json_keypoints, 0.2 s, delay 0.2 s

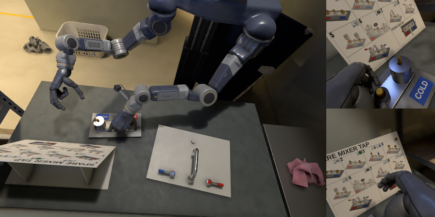R 511 -464 209, 39 61 -69, 84 -54 -1, 67, tips 15 6 125, 23 88 126, 7 88 125, -10 40 66, -21 39 59. L 493 -307 53, -7 -36 -93, -98 21 0, 23, tips 16 -18 107, 17 -68 108, 6 -44 67, -10 -42 60, -22 -40 55. Base. Camera 805 -75 828, -52 -2 -85, -24 96 12
{"right": {"points": [465.1, -537.0, 292.5, 474.8, -440.3, 209.7, 548.2, -487.5, 209.2], "thumb": [15.5, 5.7, 124.5], "index": [23.4, 87.9, 125.6], "middle": [6.7, 88.1, 125.2], "ring": [-10.0, 40.0, 66.2], "little": [-21.0, 39.0, 59.2]}, "left": {"points": [501.4, -263.9, 164.3, 471.5, -302.6, 52.5, 513.8, -311.5, 52.7], "thumb": [16.3, -17.7, 106.7], "index": [17.1, -67.6, 107.9], "middle": [6.2, -44.4, 67.4], "ring": [-9.8, -41.8, 59.9], "little": [-21.7, -40.0, 54.5]}, "base": [0.0, 0.0, 0.000]}

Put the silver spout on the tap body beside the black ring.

{"right": {"points": [465.0, -536.9, 292.7, 474.5, -440.1, 209.9, 548.2, -487.5, 209.3], "thumb": [15.5, 6.0, 124.5], "index": [23.2, 88.2, 125.5], "ring": [-10.0, 40.2, 65.6], "little": [-20.6, 39.1, 59.4]}, "left": {"points": [503.8, -257.7, 218.2, 471.8, -296.1, 106.5, 518.4, -306.0, 106.7], "thumb": [16.0, -17.2, 106.1], "index": [15.7, -76.2, 107.4], "middle": [6.2, -43.3, 72.7], "ring": [-9.8, -39.7, 63.6], "little": [-21.7, -39.0, 58.5]}, "base": [-0.1, -0.2, 0.000]}
